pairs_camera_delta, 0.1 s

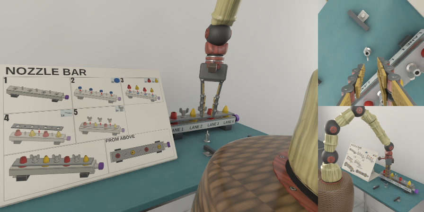R 188 21 645, -5 97 25, -95 -12 28, 26. Base. Camera 289, 6 -97 -25

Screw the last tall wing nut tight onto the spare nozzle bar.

position x=+0 y=+32 z=-2 rotation rx=+0.2 ry=-5.3 rz=-1.4 | base forward=+0 left=+0 turn_left=+0.0
